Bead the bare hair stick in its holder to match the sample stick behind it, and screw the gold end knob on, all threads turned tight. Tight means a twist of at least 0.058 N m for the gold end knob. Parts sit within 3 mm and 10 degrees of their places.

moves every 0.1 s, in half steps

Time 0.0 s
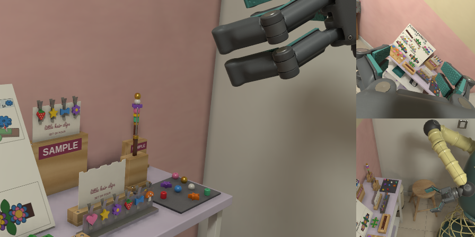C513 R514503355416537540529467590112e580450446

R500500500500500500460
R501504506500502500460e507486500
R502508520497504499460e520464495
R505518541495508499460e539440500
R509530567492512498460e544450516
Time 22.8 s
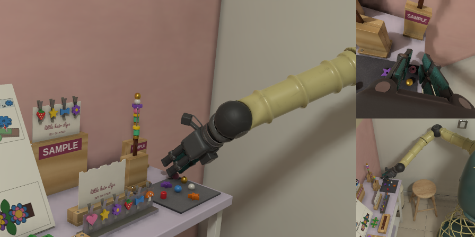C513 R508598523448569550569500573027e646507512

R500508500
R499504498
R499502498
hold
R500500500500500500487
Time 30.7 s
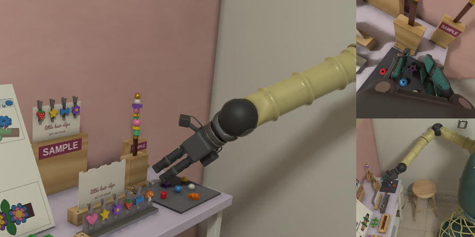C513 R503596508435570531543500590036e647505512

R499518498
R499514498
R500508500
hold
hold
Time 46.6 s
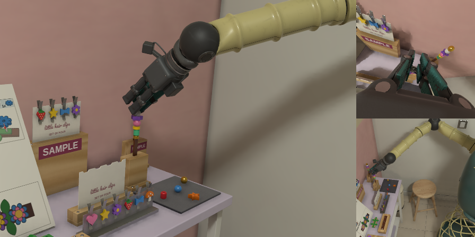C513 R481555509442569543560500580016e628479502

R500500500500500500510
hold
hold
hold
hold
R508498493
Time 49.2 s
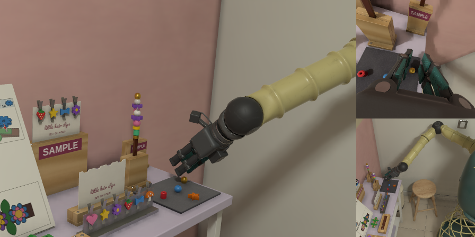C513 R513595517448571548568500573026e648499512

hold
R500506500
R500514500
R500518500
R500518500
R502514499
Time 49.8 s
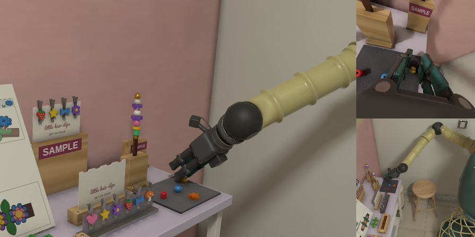C513 R513598517448571548568500573026e647502512

R502508499
hold
hold
R499500498500500500487
hold
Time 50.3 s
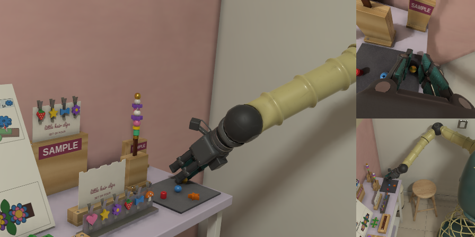C513 R513600517448570548568500573024e647503512

hold
hold
R500498500
R500486500500500500494
R499470498
R494442497500498500500
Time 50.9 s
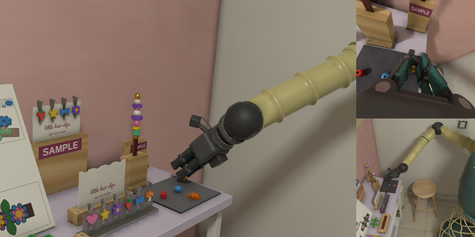C513 R513597517448570548568500573017e648501512

R488418495499496498500
R484400493499494498500e509436495
R481394491500492500500
R479396492500492500500
R473394490500492500500
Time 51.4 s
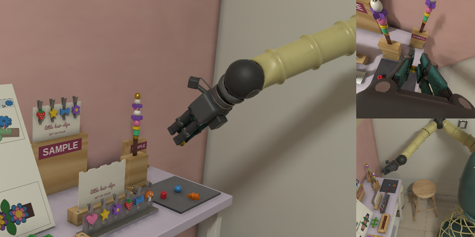C513 R509571515445571545564500577017e649484510

R460402484500492500500
R446408478500492500500
R433430472
R425450470500498500500
R427472471
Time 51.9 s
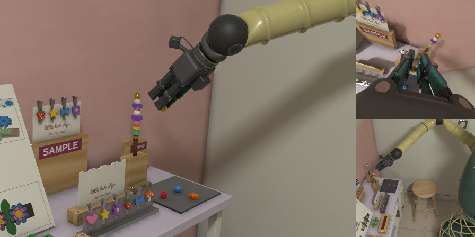C513 R494550509444571542560500580017e639472504

R438488476
R459500485
R476502491
hold
hold
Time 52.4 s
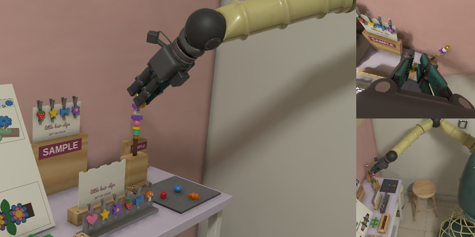C513 R484549506443571542560500580017e630472500

hold
hold
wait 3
R497500506
R491500512
R487502517
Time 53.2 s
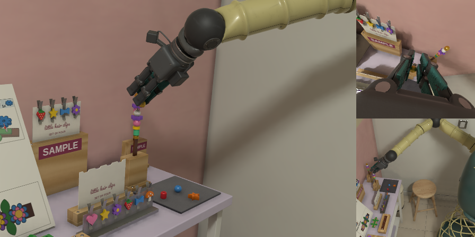C513 R483549507443571542560500580017e629473500

R487500517
R490500511
R494500506
hold
R498502501
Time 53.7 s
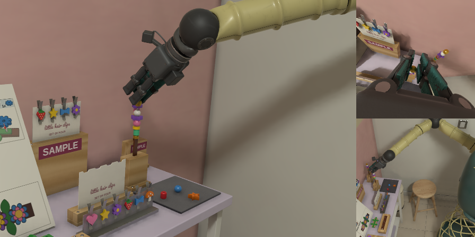C513 R481549510443571542560500580017e628474500

R500506500
R500508500
R500510500
R499510498
hold
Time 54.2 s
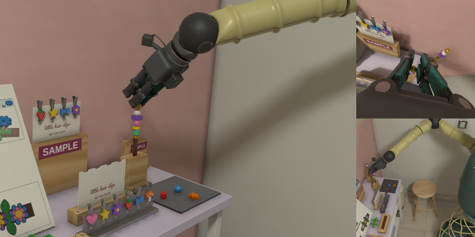C513 R481551510443571542560500580017e627475500

hold
hold
R502500499500500500515
hold
R500500500
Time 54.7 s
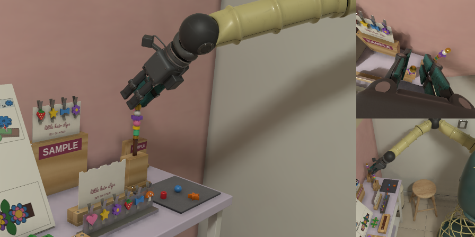C513 R481552510443571542560500580032e627475500

hold
R500500500499500498500
R500500500497500495500
R500502500491500489500
R497504499486500480500
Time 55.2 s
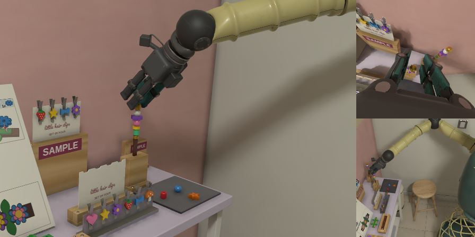C513 R481552510448576539560500580032e626475500

R498506501483500475500
R500506500479500473500
R500506500478500471500
R502506499478500471500
R501504497477500469500
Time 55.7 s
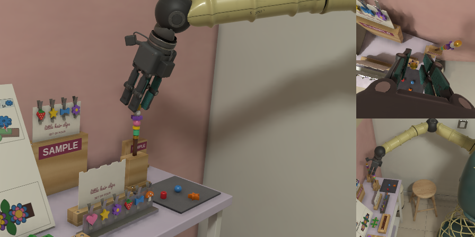C513 R481554510470593523560500580032e618478496

R501504497478500471500
R501504497478500471500
R502502499479500473500
R501502497484500477500
R501502497489500481500
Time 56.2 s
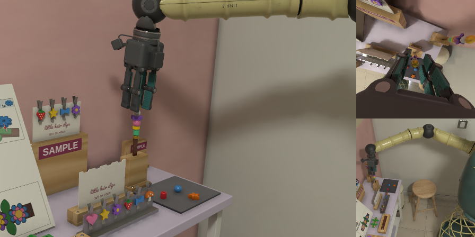C513 R481555509493600505560500580032e605485489

R502498499492500486500
R502500499492500491500
R502500499494500494500
R501500497498500497500
hold
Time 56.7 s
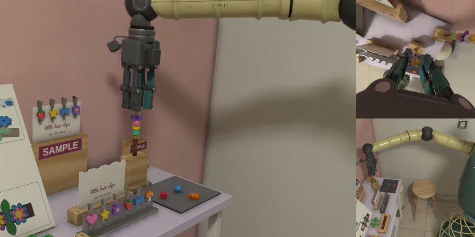C513 R481555509500600500559500580032e599487486

R500500500
hold
R500500500500500500494
R502500499
R503500498
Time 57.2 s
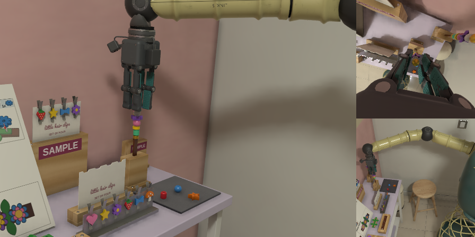C513 R482555509500600500559500580026e599487486

hold
R502500499
hold
R500500500500500500484
R500498500
hold
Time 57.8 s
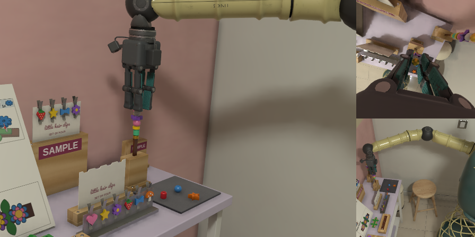C513 R482555509500600500559500580014e600487486

hold
hold
R500500500500500500495
R500500500500516500500
R500500500500540500500
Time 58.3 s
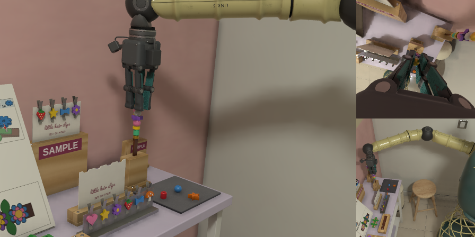C513 R482555509500600500563500578013e600487486

R501500497500566500500
R501500497500588500500
R500500500500600500500
R500500500499604498500
R500500500499602498500
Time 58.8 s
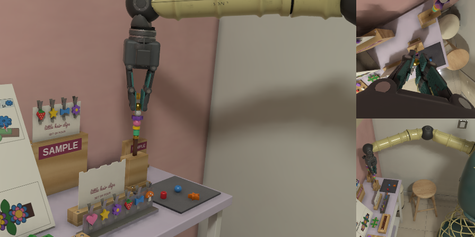C513 R482555509500600500600500509013e599484485

R500500500502604499500
R502500499502604499500
R501500497502602499500
R499500498500600500500
R500500500500586500500
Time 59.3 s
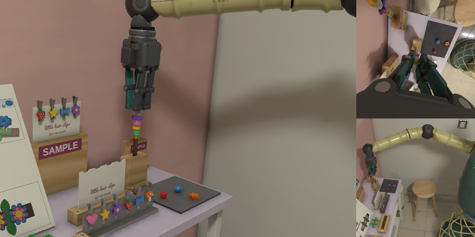C513 R482555509500600500566500425013e599481484

R500500500500566500510
R500500500500536500500
hold
R500498500500502500500
hold
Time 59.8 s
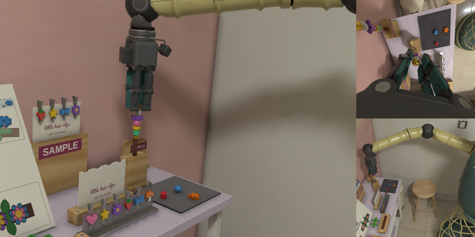C513 R482555509500600500539500408023e598479483

hold
R500500500500492500500
R500500500500456500500e502516508
R500500500500416500500
R500500500500396500500
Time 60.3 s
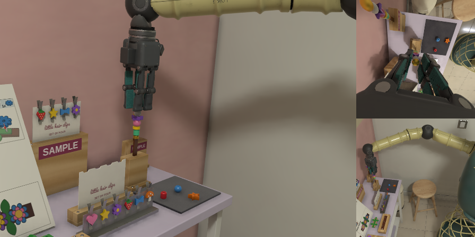C513 R482555509500600500573500432023e599482484

R499498498500394500500
R499500498500394500500
R502502499500392500500
R501500502500394500500
R500498500500396500500
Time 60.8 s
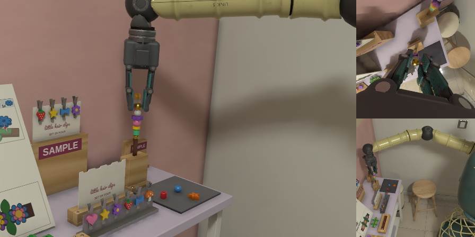C513 R482555509500600500597500523023e599486486

R499498498500398500500
R502500499500398500500
R501500502500398500500
R500500500500398500500
R499500498500396500500
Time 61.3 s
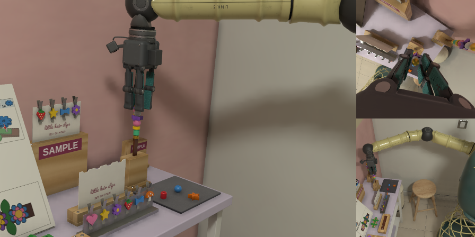C513 R482555509500600500537500593023e600489487

R499500498500398500500
R500500500500398500500
R500500500500400500500
R500500500500398500500
R500500500500398500500
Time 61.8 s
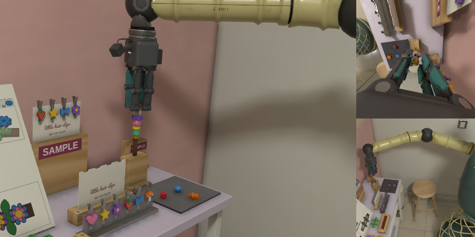C513 R482555509500600500446500584023e600491487

R500498500500398500500
R500498500500398500500
R499500498500398500500
R499500498500398500500
R500500500500398500500
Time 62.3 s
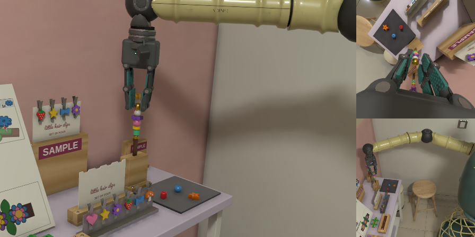C513 R482555509500600500400500505023e600493488

R502500499500408500500
R502500499500444500500
hold
hold
R500500500502500499487
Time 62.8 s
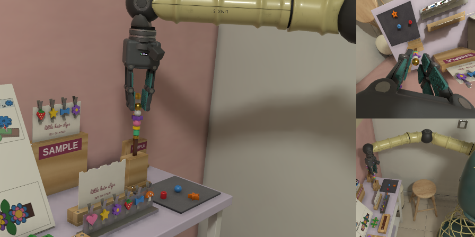C513 R482555509500600500404500472023e601494488

hold
hold
hold
R499498498500500500495
hold
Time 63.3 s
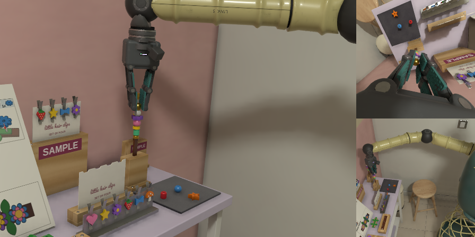C513 R482555509500600500404500471013e600494488

R500498500500510500500
R500500500500546500500
R500500500500584500500
R502500499500600500500
R502500499500600500500
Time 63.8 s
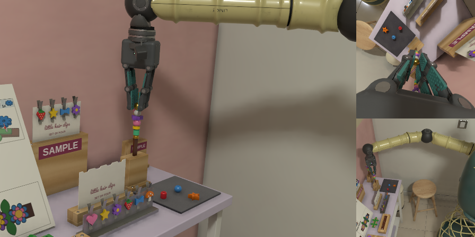C513 R482555509500600500405500531013e600493488

R500500500500602500500
R499500498500602500500e496464489
R499500498500602500500e497456488
R502500499500602500500
R501500502500602500500
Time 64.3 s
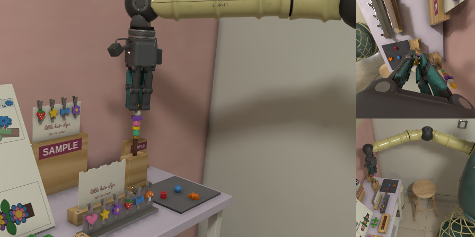C513 R482555509500600500470500595013e599487486

R501500502500606500500
R500500500500606500500
R499500498502606499500
R500500500500608500500
R502500499500606500500
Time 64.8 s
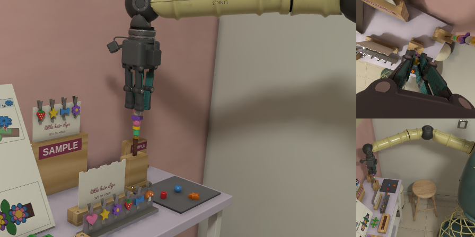C513 R482555509500600500563500577013e599484485

R502500499500606500500e498478492
R500500500502608499500
R499500498502608499500
R499500498500608500500
R500500500500606500500
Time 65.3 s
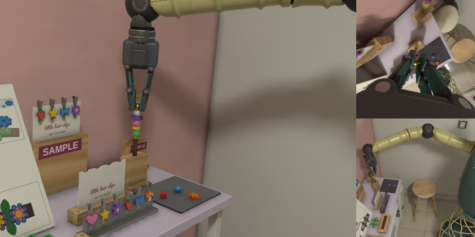C513 R482555509500600500599500488013e598478482

R501500502500606500500
R500500500500606500500
R502500499499606498500
R502500499499606498510
R500500500500578500500
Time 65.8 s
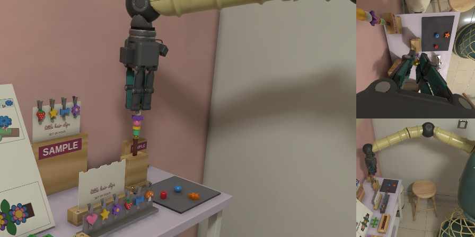C513 R482555509500600500547500412020e597474480

R500500500502536499500
hold
hold
R500500500
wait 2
R500500500500456500500
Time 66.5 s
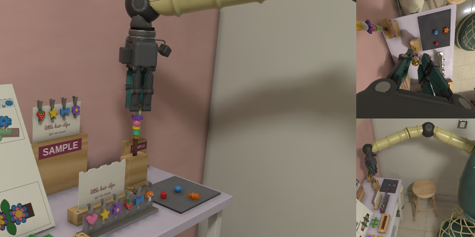C513 R482555509500600500539500408023e596474479

R500500500500412500500
R500500500498396501500
R499498498500394500500
R499498498500392500500
R502500499500394500500
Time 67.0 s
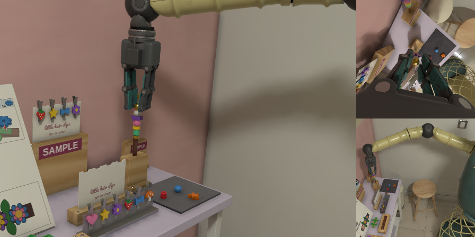C513 R482555509500600500597500475023e598478482

R501500502500394500500
R500500500500394500500
R499500498500392500500
R499500498500392500500
R500500500500392500500
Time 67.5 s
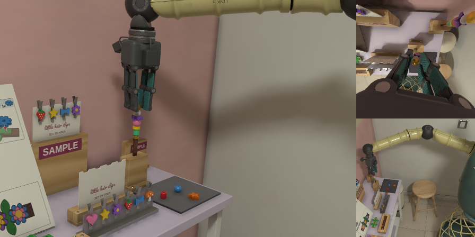C513 R482555509500600500574500567023e599483484

R500500500500394500500
R500500500500394500500
R500498500500396500500
R502498499500398500500
R502500499500398500500
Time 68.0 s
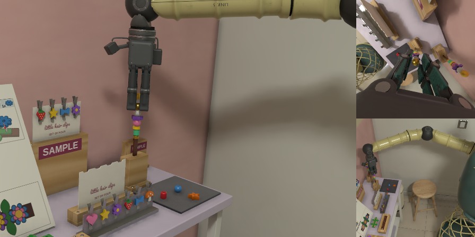C513 R482555509500600500485500599023e600486486

R500500500500398500500
R500500500500398500500
R500500500500398500500
R500500500500398500500
R499500498500398500500
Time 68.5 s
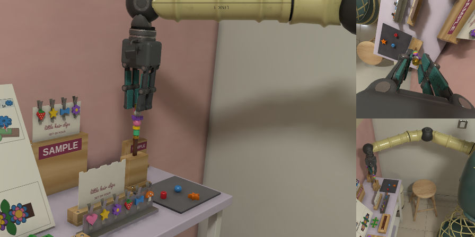C513 R482555509500600500411500546023e600490487

R499500498500398500500
R500500500500398500500
R500500500502418499500
R500498500502456499500
R499498498
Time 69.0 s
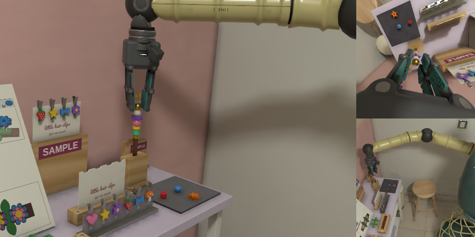C513 R482555509500600500404500472023e600492487

hold
R500500500500502500487
hold
hold
R499500498500500500495
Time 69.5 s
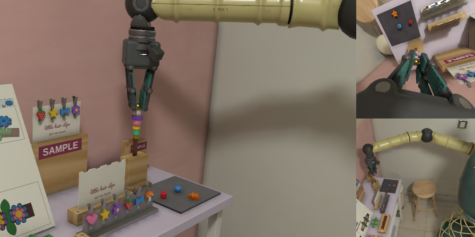C513 R482555509500600500404500472014e600492487

hold
hold
R502500499500518500500e499488498
R502500499500558500500
R500500500500590500500
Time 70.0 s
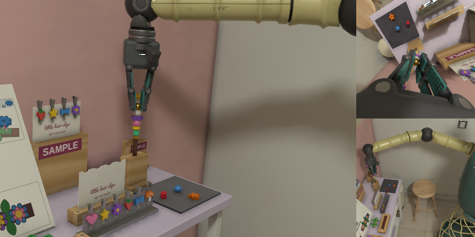C513 R482555509500600501400500491013e600490487

R500500500500600500500e497484495
R500500500500602500500
R502500499500602500500
R502500499500600500500
R501500502500602500500
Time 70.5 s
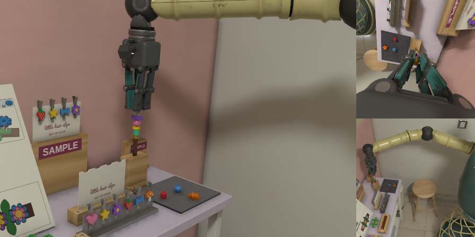C513 R482555509500600500434500575013e600486486

R500500500500602500500
R500500500500604500500
R500500500500606500500
R500500500500608500500
R500500500502608499500
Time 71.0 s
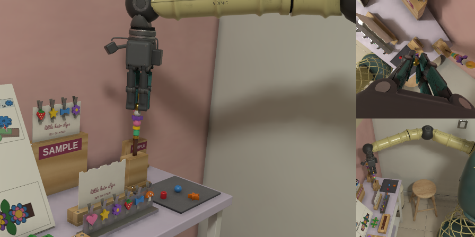C513 R482555509500600500525500597013e599484485

R499500498502606499500
R499500498502608499500
R502500499500608500500e497478490
R502500499500606500500
R500500500500606500500
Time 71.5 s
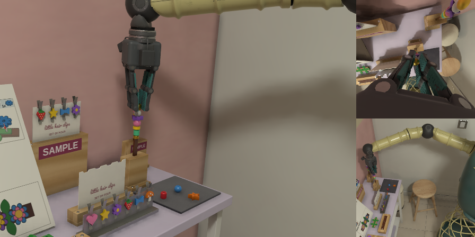C513 R482555509500600500595500532013e598479483

R500500500500606500500
R500500500500608500500
R500500500502606499500
R500500500502606499500
R500500500500606500500
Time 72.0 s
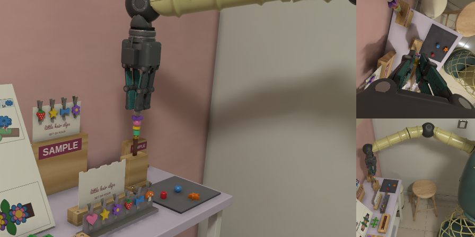C513 R482555509500600500578500438013e597475480

R500500500500602500510
R500500500500568500500
R500500500500526500500
hold
hold
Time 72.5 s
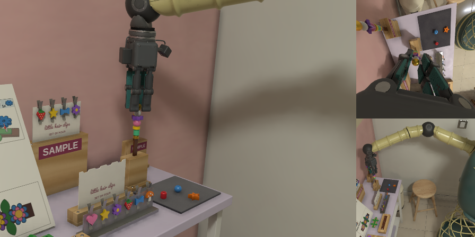C513 R482555509500600500539500408023e596473478

hold
hold
R500500500500456500500
R502500499500412500500
R500500500500394500500
R500500500500392500500
